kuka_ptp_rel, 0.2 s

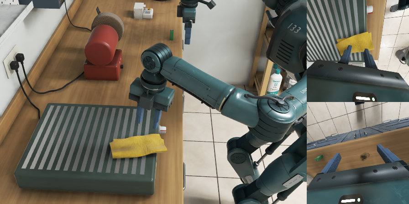R joints 101 51 -89 109 -80 97 -122, 429 -217 171, 0 0 -100, 0 100 0, 110. L joints 95 50 -82 82 -92 96 -77, 547 315 169, 11 0 -99, -94 32 -11, 37. Torso joints 382. Camera 487 1044 818, 5 -78 -62, -100 -6 0

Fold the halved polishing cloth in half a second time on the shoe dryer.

L: PTP_REL {A1 -0.26, A2 -2.70, A3 -0.38, A4 -5.24, A5 -0.01, A6 0.29, A7 -9.88}
